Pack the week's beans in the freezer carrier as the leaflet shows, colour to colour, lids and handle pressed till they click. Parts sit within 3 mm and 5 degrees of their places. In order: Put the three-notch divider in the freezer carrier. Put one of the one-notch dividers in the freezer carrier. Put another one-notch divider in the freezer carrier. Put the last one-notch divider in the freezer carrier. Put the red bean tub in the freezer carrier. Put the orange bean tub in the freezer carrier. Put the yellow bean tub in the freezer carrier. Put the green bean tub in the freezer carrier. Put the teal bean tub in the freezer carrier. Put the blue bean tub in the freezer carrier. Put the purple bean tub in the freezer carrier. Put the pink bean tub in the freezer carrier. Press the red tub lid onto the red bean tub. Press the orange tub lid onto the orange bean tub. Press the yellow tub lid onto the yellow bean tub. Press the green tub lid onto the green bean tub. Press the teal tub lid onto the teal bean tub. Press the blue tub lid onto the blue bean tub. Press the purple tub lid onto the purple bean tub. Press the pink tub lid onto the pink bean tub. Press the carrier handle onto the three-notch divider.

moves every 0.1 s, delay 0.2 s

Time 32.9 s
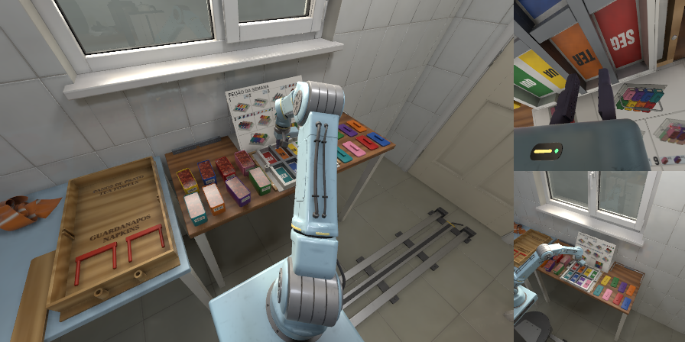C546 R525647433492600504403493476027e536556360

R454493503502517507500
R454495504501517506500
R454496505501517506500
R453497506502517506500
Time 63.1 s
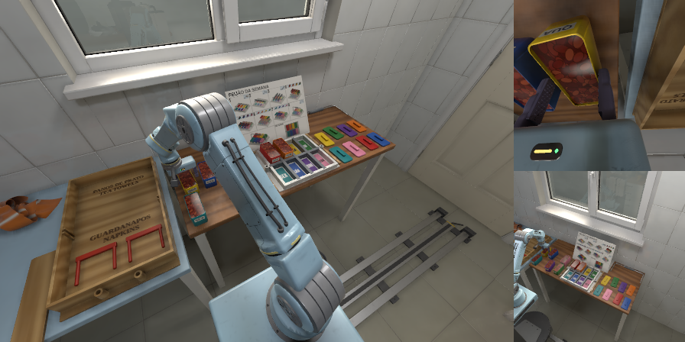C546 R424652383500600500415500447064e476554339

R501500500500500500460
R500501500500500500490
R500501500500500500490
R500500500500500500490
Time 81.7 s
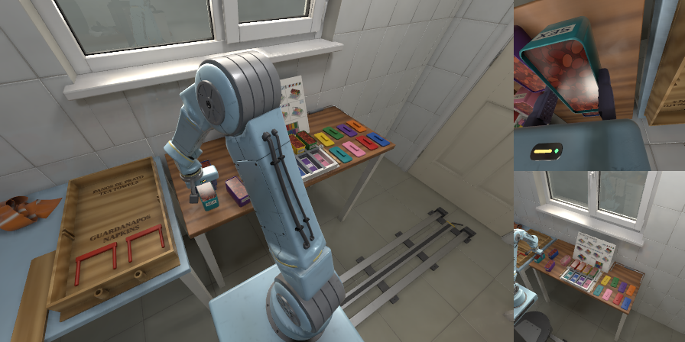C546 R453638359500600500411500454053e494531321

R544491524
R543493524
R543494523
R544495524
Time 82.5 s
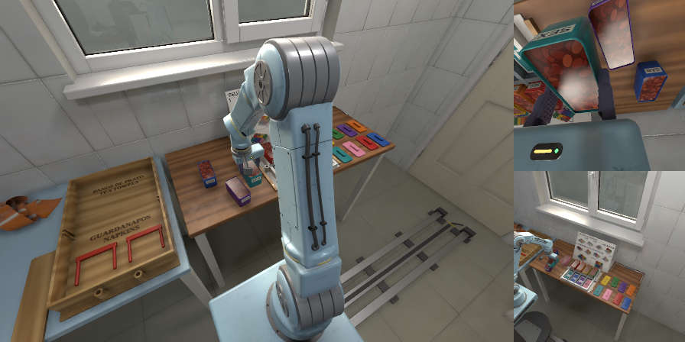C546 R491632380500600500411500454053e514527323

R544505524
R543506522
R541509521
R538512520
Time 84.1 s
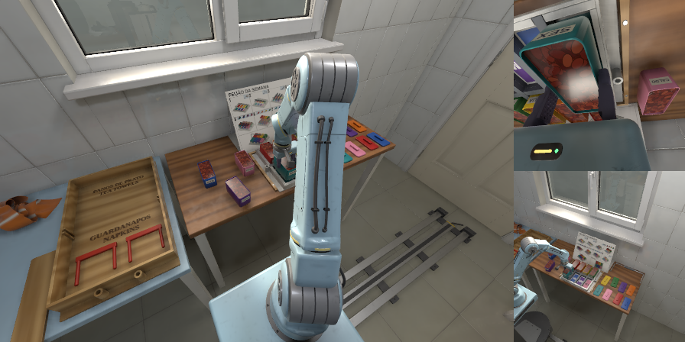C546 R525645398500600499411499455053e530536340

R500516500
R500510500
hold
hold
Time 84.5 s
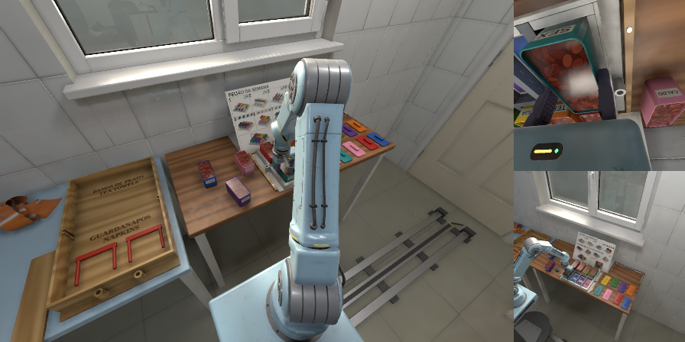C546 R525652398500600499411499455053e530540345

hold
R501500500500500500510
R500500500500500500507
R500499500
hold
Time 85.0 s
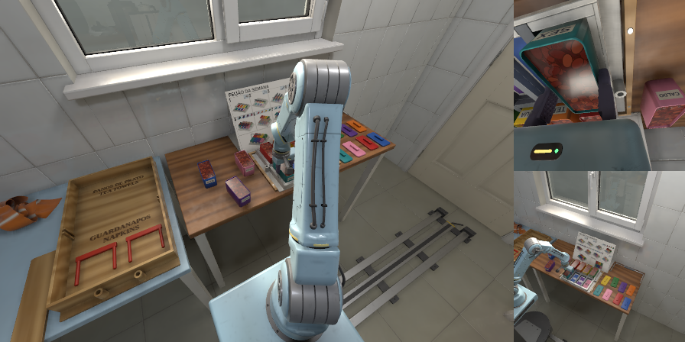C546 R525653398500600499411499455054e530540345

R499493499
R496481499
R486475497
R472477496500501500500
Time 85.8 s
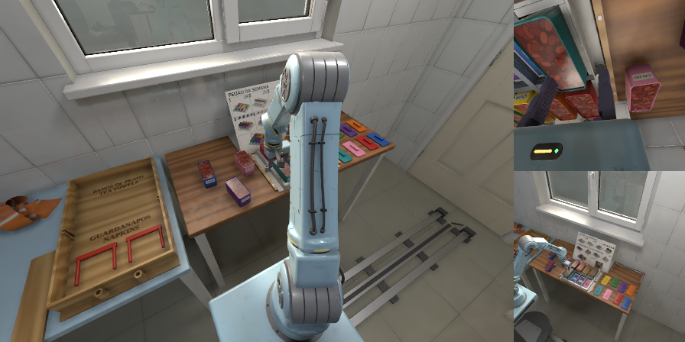C546 R514642396500600500410500456060e524535338

R447498495500501500500
R446498496500501500500
R446498497500501500500
R446498498500501500500
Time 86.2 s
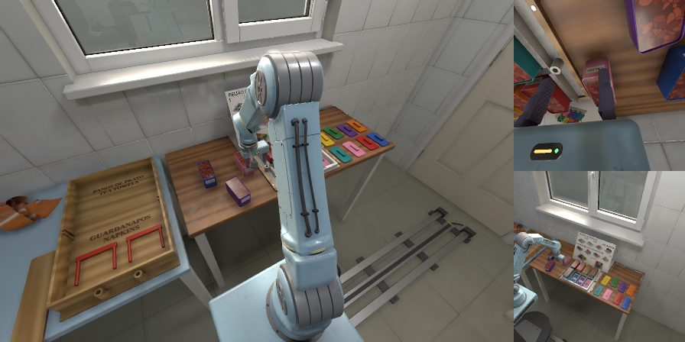C546 R491640394500600500410500457064e512535337

R446499500500501500500
R445498501
R448500501
R451502500500501501500
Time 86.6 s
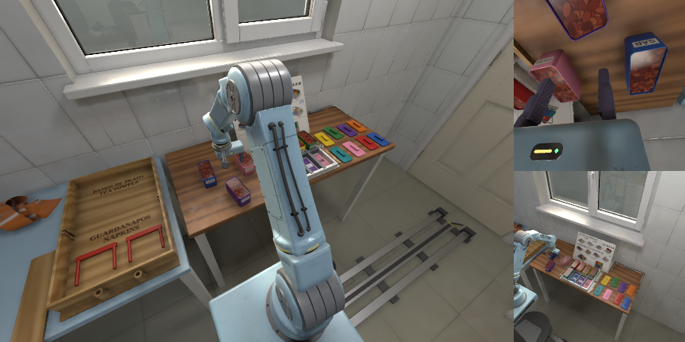C546 R467639393500600500409500458064e500539338

R460506500
R471511500
R483511501
hold
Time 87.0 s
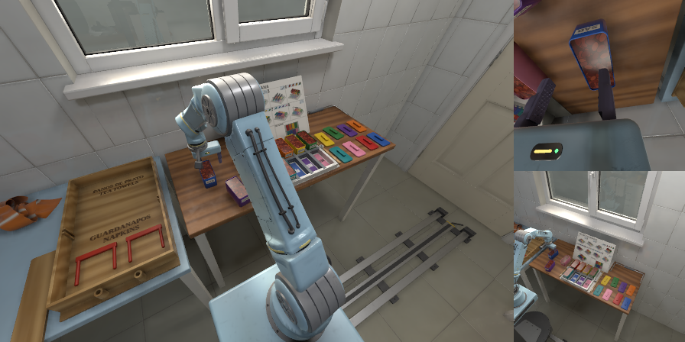C546 R446640394500600500409500459064e489546340

hold
hold
hold
R499511503
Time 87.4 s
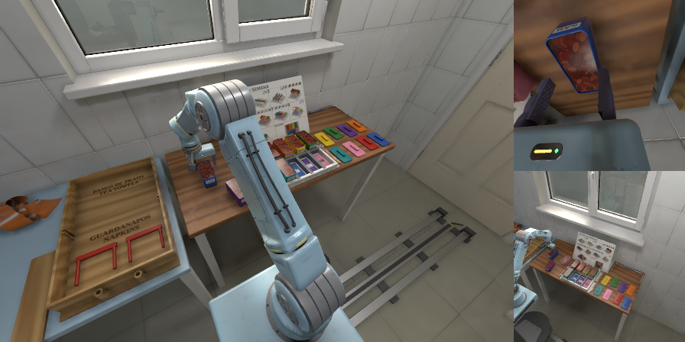C546 R442643394500600500409500459064e486548341

R497521505
R498526506
R500522504501499500460
R502515502500500500460
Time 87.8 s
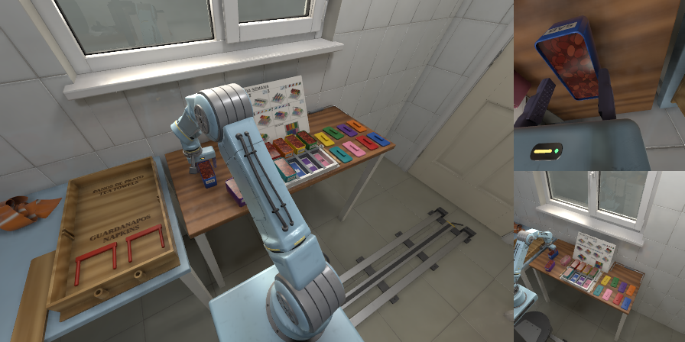C546 R441649395500600500409499459064e484551343

R502507501500500500460
R501501501500500500460
R501501501500500500490
R500501500500500500490
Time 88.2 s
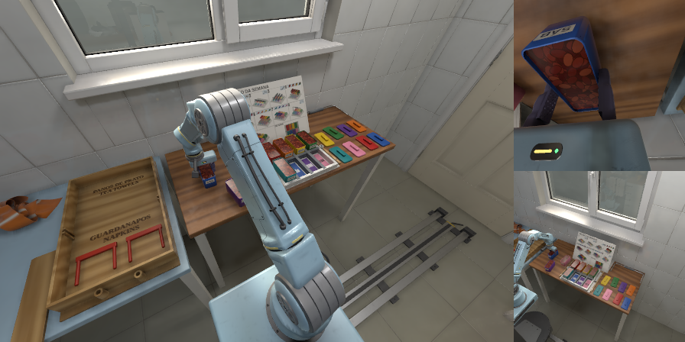C546 R442654396500600500409500459053e483555345

R500501500500500500490
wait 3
R504486501
R510471502
R523463503
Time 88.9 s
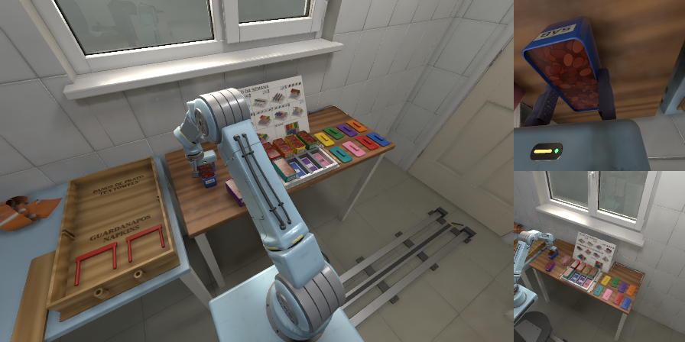C546 R442654396500600500409500459053e483555345

R534466504
R544472507500499500500
R548479507
R551487507500499499500
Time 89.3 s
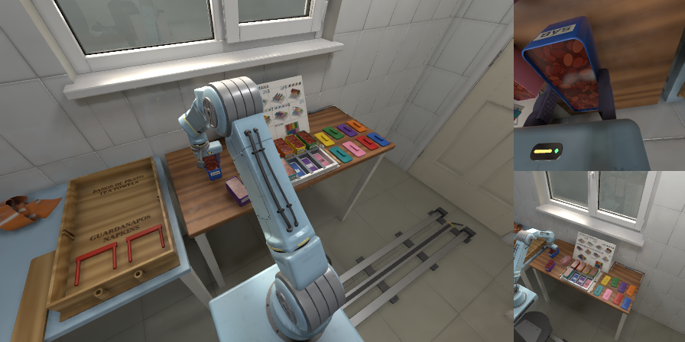C546 R451641397499600500409499459053e491546341

R551490507
R552491507
R552492506500499500500
R552493506
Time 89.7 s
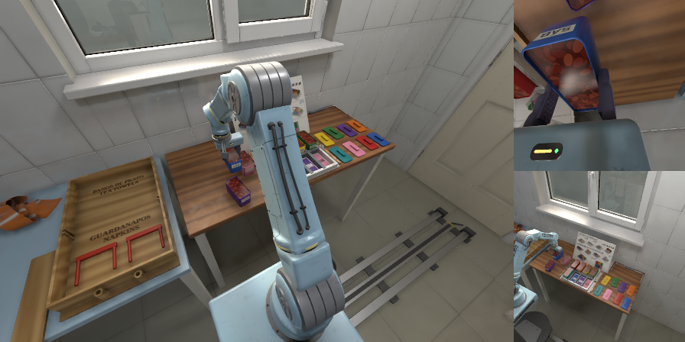C546 R473634400500600500409500458053e504539339

R553494506
R551495505500499499500
R552495505
R553495505
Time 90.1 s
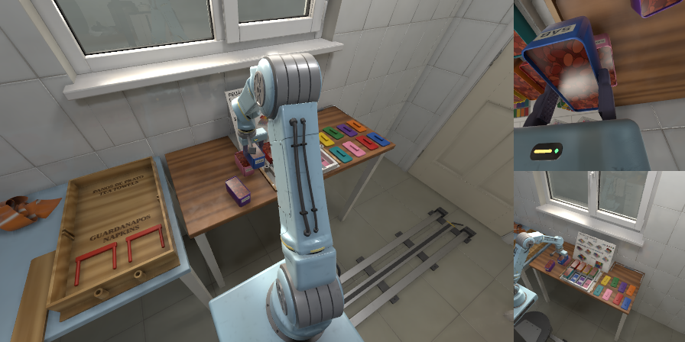C546 R495632403499600500410499457053e515536338

R551497504
R551501503500499500500e527500501
R552505503
R547512503
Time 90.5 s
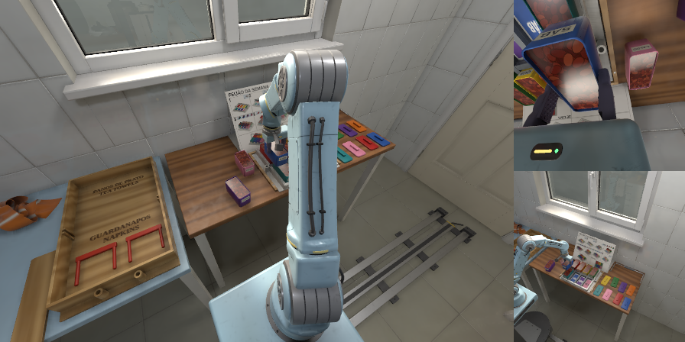C546 R518630405500600500410500456053e525534337

R538519503
R525523502501500499500
R512522500
R503513500
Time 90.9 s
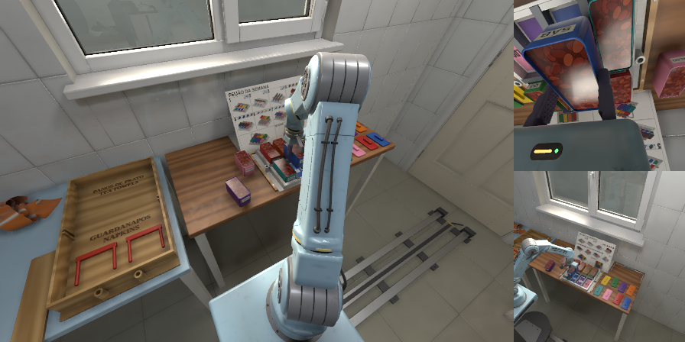C546 R538636406500600499411499455053e536537340

R500503500500500500500
R500499500
hold
hold
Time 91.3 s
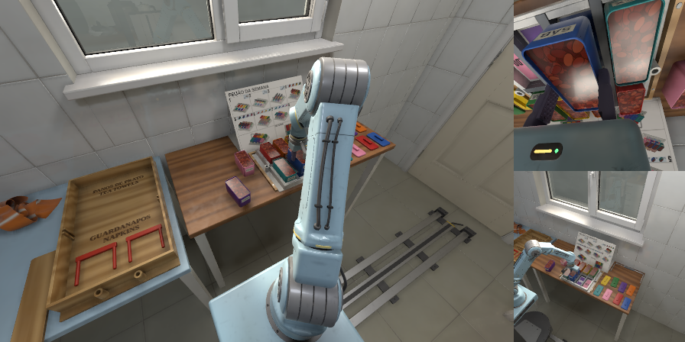C546 R541642406500600500411500455053e537539343

hold
R500503500
R500508500500500500500
R500513500
R500516500
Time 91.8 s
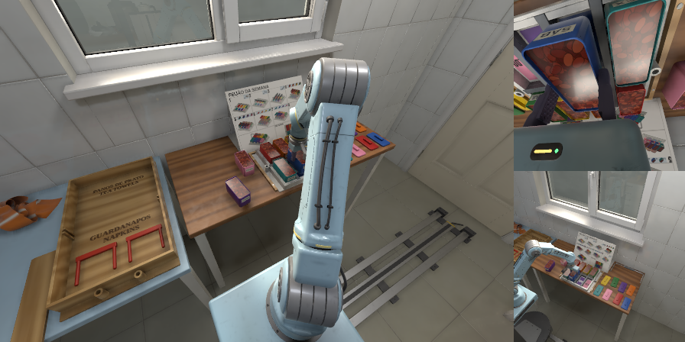C546 R541643406500600500411500455053e537540344

R499518500500500500500
R499515500
R500509499
hold
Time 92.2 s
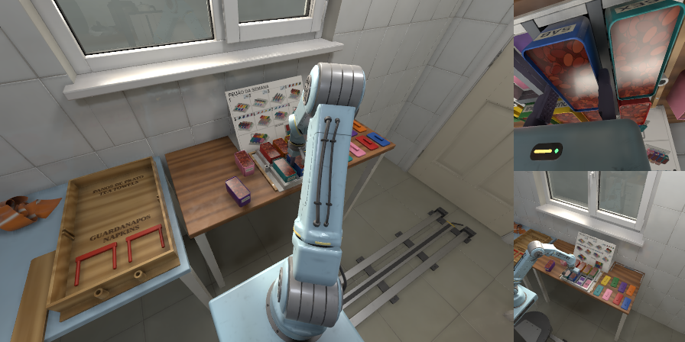C546 R541650406499600500411499455053e538543347

hold
hold
R500500500500500500510
R500500500500500500507
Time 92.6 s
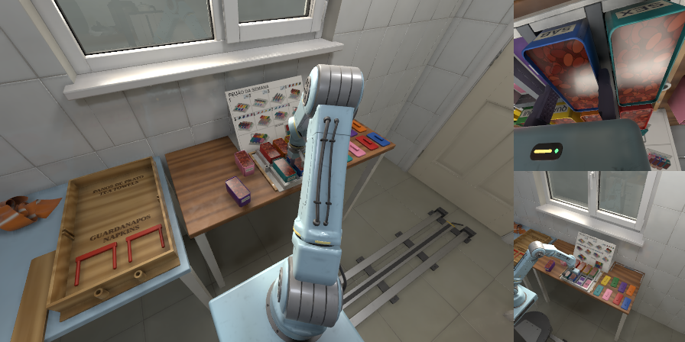C546 R541652406499600500411499455053e538544348

hold
hold
R500498500
R499488500
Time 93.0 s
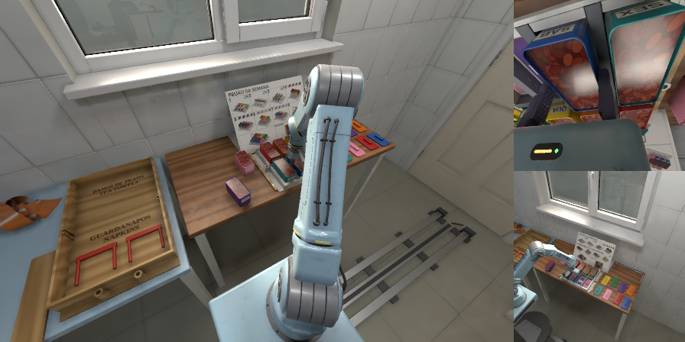C546 R541652406499600500411499455060e538544348

R496478498
R488477493500499500500
R479481488500498500504
R469487482500498500500
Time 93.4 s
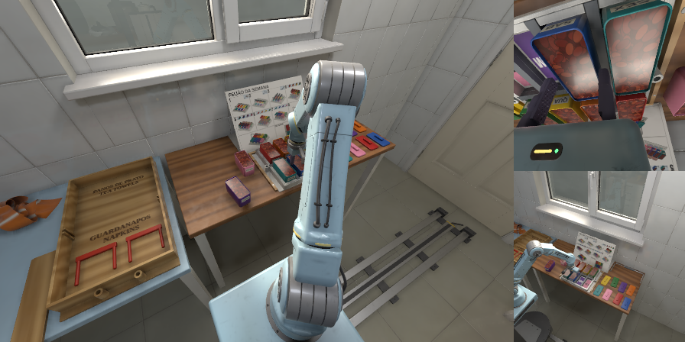C546 R540646405499600500411500455060e537541346

R462491476500498500500
R459496475499497500500
R457498474499497500500
R458499475500497500500
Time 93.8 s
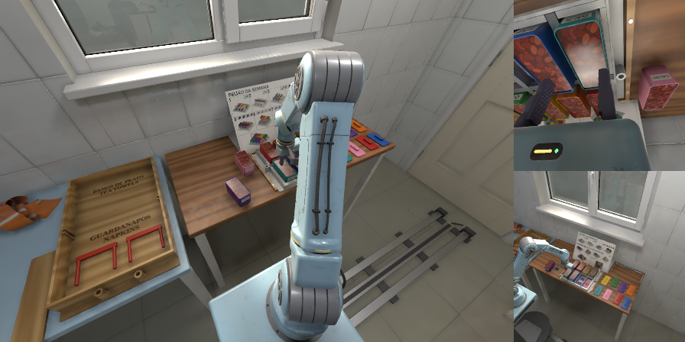C546 R526641397499600500412500452064e531535338

R457498474500497500500
R457498474500497500500
R457499474500497500500
R457499474500497500500
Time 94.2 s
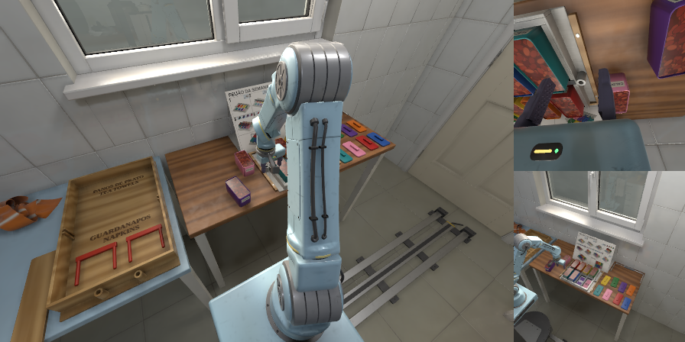C546 R507640386500600500415500448064e522531332

R458499475500497500500
R460501476
R465504478500498500500
R474507484500498500500
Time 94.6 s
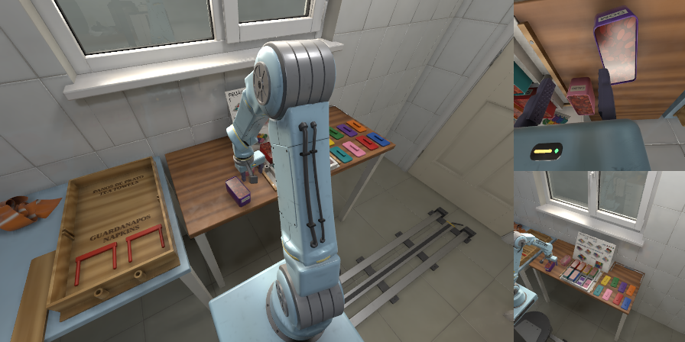C546 R488640375500600500417500444064e514529326

R482509490
R491507495
hold
hold
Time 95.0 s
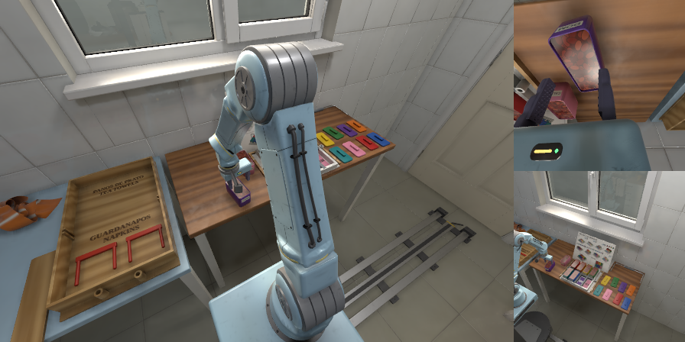C546 R478643369500600500418500443064e507529325

hold
R499511503500498500500
R498521505500497500500
R497525505
R499523503500500500460
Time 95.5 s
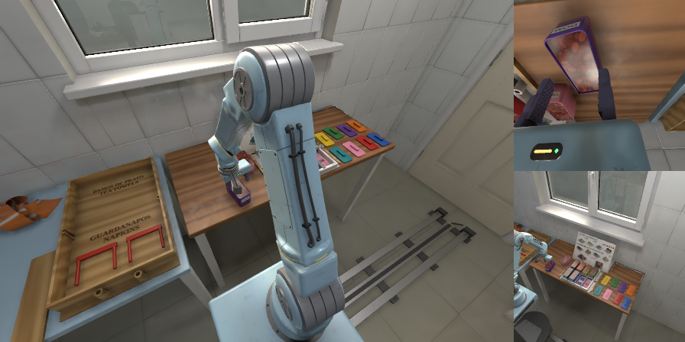C546 R478645369500600501419500442064e506530327

R501515503500500500460
R502506502500500500460
R501501501500500500460
R500501500500500500490
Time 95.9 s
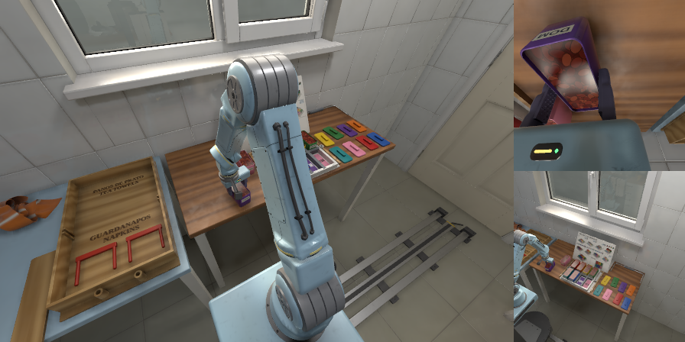C546 R477654371500600500419500441053e503535333

R500501500500500500490
R500501500500500500490
hold
hold
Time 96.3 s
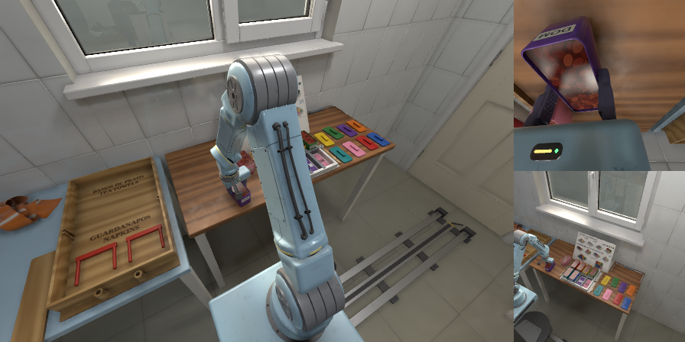C546 R477654371500600500419500441053e503535334

hold
R507489505
R516477510500501500500
R527472517500502500500
R534473522500502500500
R540476525500502500500
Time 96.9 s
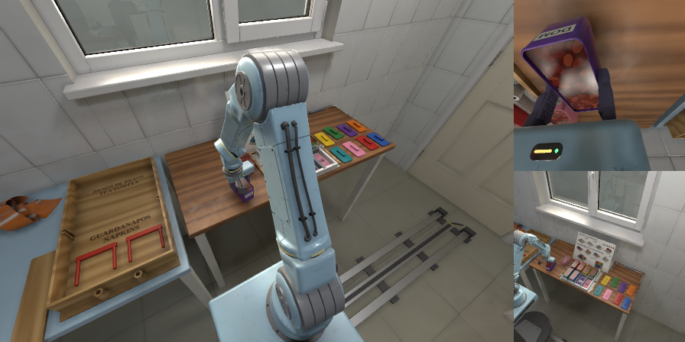C546 R482648374500600500419500442053e506533332

R542479525500503500500
R542483526500503500500
R543484527501503500500
R544486526501503500500
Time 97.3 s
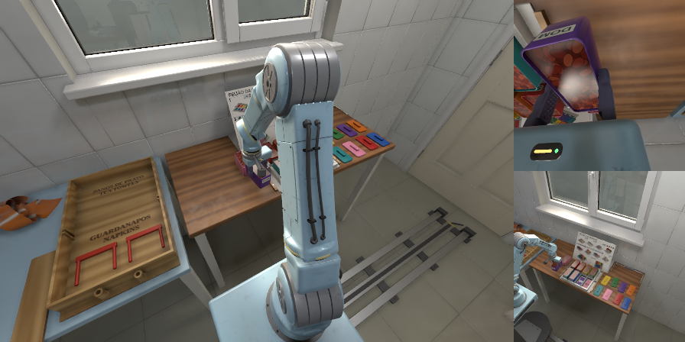C546 R499639384500600499417499445053e517530330

R545488525500503499500
R545490525500503499500
R545492524
R546494524501502500500
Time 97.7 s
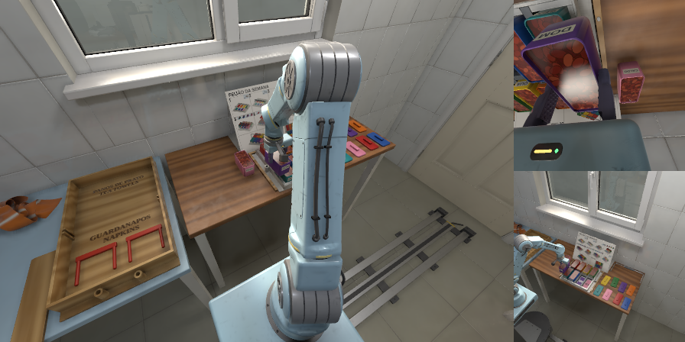C546 R519633395500600500414500448053e526531332

R546496523500503500500
R547499522500503500500
R547503522500503500500
R540511520
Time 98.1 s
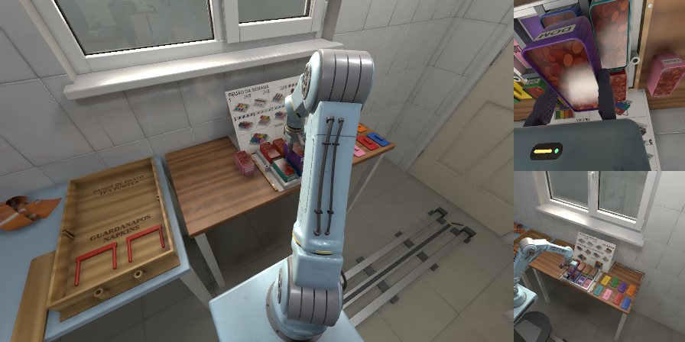C546 R539631405500600499413499451053e534534337

R534518517501502499500
R522523511
R511522505
R503514501
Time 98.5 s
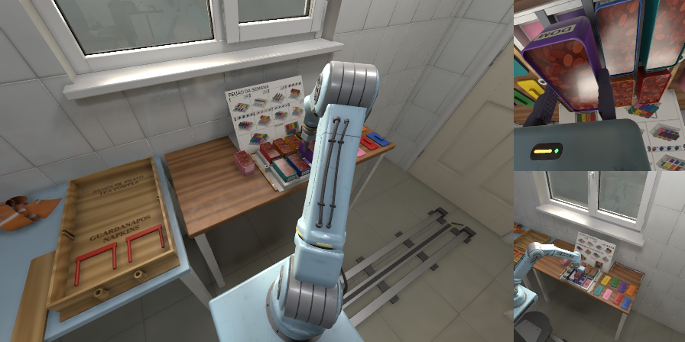C546 R555637413500600500411500454053e543541345

hold
hold
hold
R499504501500500500500
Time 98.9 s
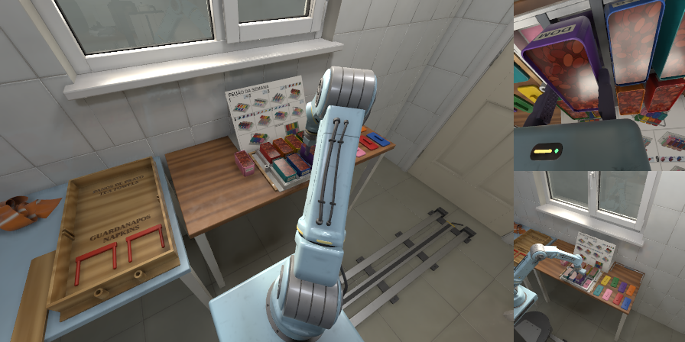C546 R557642414500600500411500454053e545545348

R499510501
R500514500
R500515499500500500500
R500516500
